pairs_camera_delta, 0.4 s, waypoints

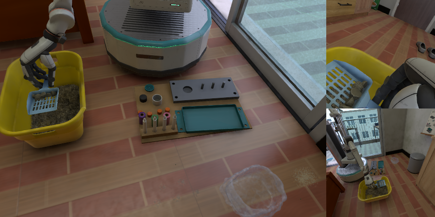R -500 -105 937, 0 80 59, -93 22 -30, 16, tips 22 45 177, 31 84 180, 6 82 179, -16 62 159, -31 63 143. Base. Camera 895, 4 -62 -78

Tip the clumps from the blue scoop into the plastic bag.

position x=+71 y=-7 z=-40 rotation rx=+1.7 ry=-1.2 rz=-2.2 grip=-15 thumb thumb_x=+2 thumb_y=+25 thumb_z=-8 index index_x=-2 index_y=-13 index_z=-4 middle middle_x=+0 middle_y=-12 middle_z=-6 ring ring_x=+0 ring_y=+2 ring_z=+2 little little_x=+0 little_y=+0 little_z=+0 | base forward=+0 left=+0 turn_left=+0.0
